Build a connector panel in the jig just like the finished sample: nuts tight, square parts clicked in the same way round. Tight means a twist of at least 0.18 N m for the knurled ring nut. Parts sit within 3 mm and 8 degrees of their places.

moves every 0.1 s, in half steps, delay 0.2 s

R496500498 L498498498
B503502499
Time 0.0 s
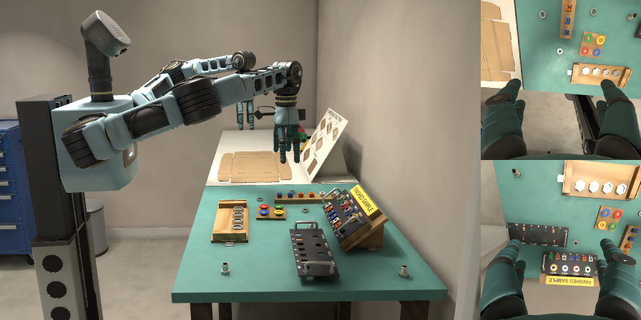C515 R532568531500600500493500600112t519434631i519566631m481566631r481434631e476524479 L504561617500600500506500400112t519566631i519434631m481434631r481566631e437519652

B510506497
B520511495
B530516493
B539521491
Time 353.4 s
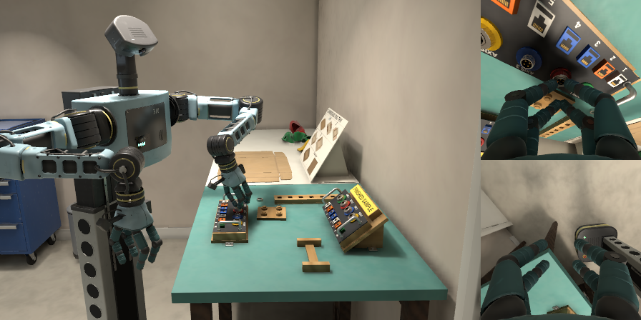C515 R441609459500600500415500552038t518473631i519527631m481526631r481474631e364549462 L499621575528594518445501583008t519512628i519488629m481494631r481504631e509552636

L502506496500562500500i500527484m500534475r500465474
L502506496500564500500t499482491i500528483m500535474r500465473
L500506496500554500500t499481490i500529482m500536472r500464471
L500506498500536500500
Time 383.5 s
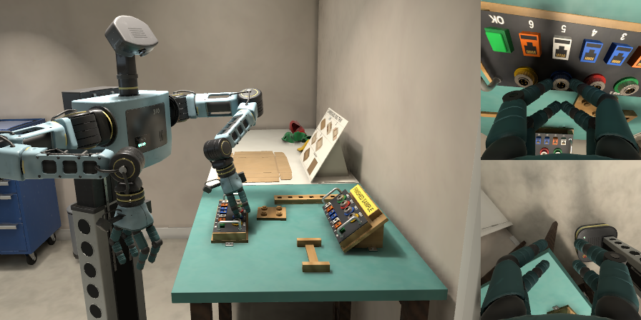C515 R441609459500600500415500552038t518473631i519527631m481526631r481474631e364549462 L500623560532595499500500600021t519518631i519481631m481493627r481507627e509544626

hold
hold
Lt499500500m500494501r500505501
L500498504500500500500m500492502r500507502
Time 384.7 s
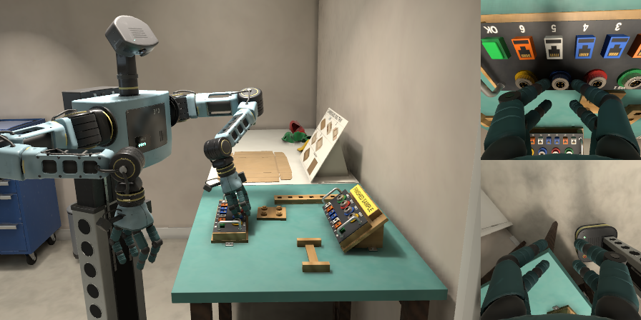C515 R441609459500600500415500552038t518473631i519527631m481526631r481474631e364549462 L500623560532595501497500600029t518523631i519477631m481478631r481522631e509544627

L489498516500356498500
L487498513500354498500
L486498511500354500500
L484500509500354500500
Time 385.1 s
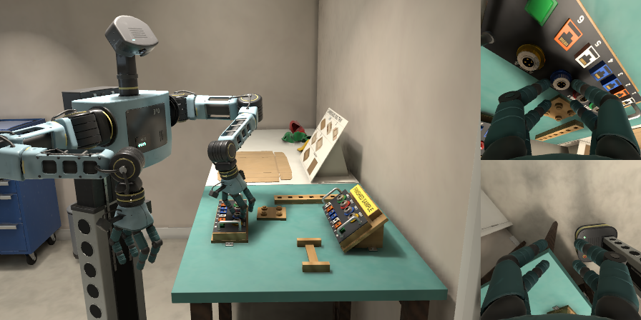C515 R441609459500600500415500552038t518473631i519527631m481526631r481474631e364549462 L499623563522595524426500568029t518523631i519477631m481477631r481523631e508548621

L482498505500356500500e500522506
L484498501500356500500e501518516
L484498499500354500500e503516526
L486498495500354500500e504514540
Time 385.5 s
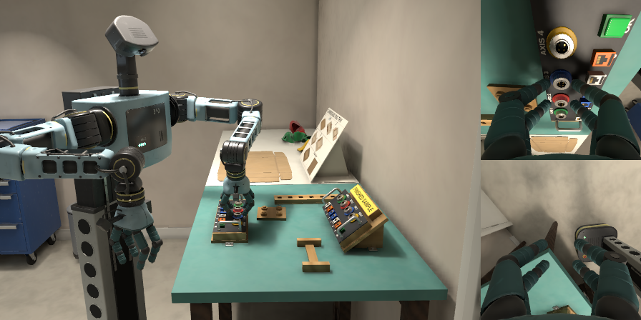C515 R441609459500600500415500552038t518473631i519527631m481526631r481474631e364549462 L496623564497595532400500492029t518523631i519477631m481477631r481523631e508553620

L486500493500354500500
L490500490500354500500
L492498490500354500500
L495498488500354502500
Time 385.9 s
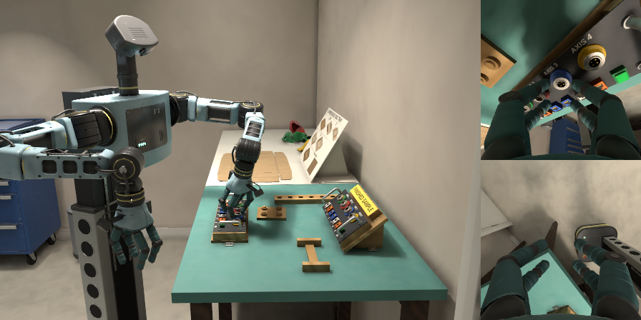C515 R441609459500600500415500552038t518473631i519527631m481526631r481474631e364549462 L493623562475595520438500422029t518523631i519477631m481477631r481523631e509555626

L499498488498354502500
L503498488498354502500
L504498488498354500500e493496564
L506498488500354502500e494490554
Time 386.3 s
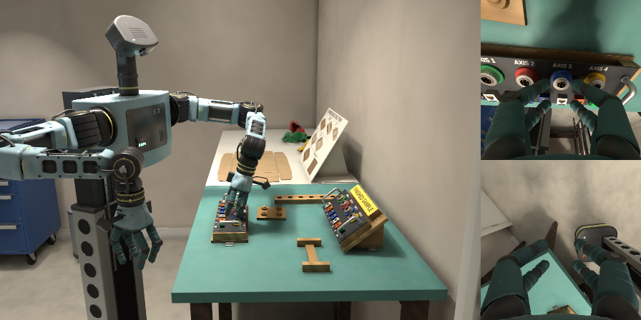C515 R441609459500600500415500552038t518473631i519527631m481526631r481474631e364549462 L492622559469595495516500401029t518523631i519477631m481477631r481523631e509557636

L508498490498354502500
L510498494498354502500
L512496497498354502500
L514496499498354502500
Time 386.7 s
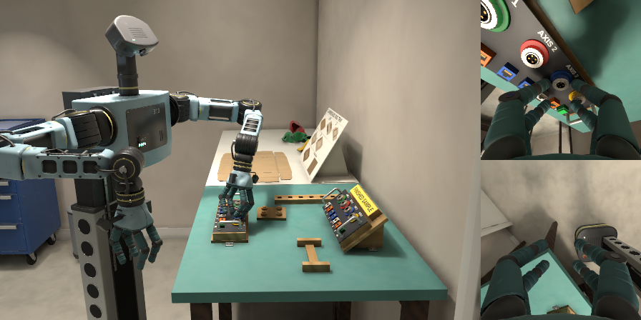C515 R441609459500600500415500552038t518473631i519527631m481526631r481474631e364549462 L494622557483595473583500444029t518523631i519477631m481477631r481523631e508556646

L514498501498352502500
L514500505498352500500e503516468
L512500506498358500500e506516460
L512500508498370498500
